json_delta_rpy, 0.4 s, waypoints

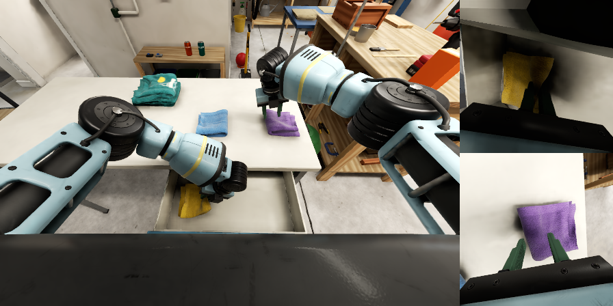R 674 -171 882, 8 -22 -97, -1 -97 22, 45. L 389 94 721, 1 53 -85, 1 -85 -53, 10. Base. Head 0 55. Camera 184 0 1304, 57 0 -82, 0 -100 0

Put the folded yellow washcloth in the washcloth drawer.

{"right": {"position": {"x": 0.1, "y": 0.2, "z": 0.1}}, "left": {"position": {"x": 0.0, "y": 11.0, "z": -5.5}, "rotation": {"roll": -4.3, "pitch": 0.0, "yaw": 0.0}, "grip": 0.18}}
